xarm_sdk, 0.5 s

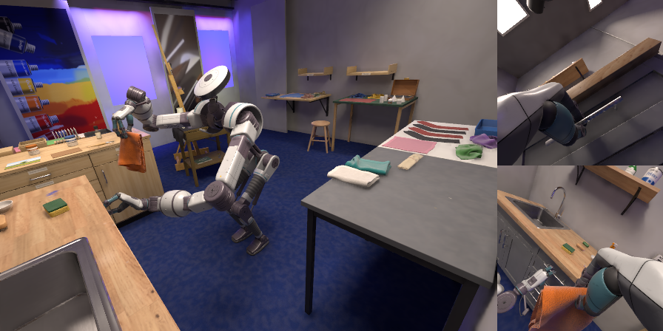R 669 -178 1100, 17 7 -98, 92 35 19, 3, tips 15 39 153, 31 60 154, 7 65 155. L 901 8 794, 98 2 -21, -21 -1 -98, 0, tips 22 -49 152, 30 -65 155, 6 -64 153. Base. Camera 934 1226 1407, -57 -71 -41, -75 65 -8
right.set_servo_cartesian([668.5, -178.4, 1099.9, 169.3, -0.2, 110.8])
right.set_gripper_position(23)
right.move_thumb(14.8, 38.9, 153.4)
right.move_index(30.7, 60.2, 154.1)
right.move_middle(6.9, 65.0, 155.0)
left.set_servo_cartesian([901.0, 8.1, 794.4, -102.2, -0.1, -89.0])
left.set_gripper_position(0)
left.move_thumb(21.9, -49.5, 152.4)
left.move_index(30.0, -65.5, 155.1)
left.move_middle(6.0, -64.3, 153.2)
base.move(0.0, 0.0, 0.0)

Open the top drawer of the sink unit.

right.set_servo_cartesian([666.2, -178.1, 1101.6, 169.2, -0.1, 110.7])
right.set_gripper_position(1)
right.move_thumb(24.8, 72.9, 141.7)
right.move_index(28.4, 41.5, 145.2)
right.move_middle(7.1, 53.2, 149.5)
left.set_servo_cartesian([853.5, 7.1, 795.5, -102.1, 0.0, -89.1])
left.set_gripper_position(3)
left.move_thumb(25.7, -81.9, 137.1)
left.move_index(28.9, -40.2, 143.0)
left.move_middle(6.5, -57.1, 149.2)
base.move(-0.4, 0.0, 0.0)
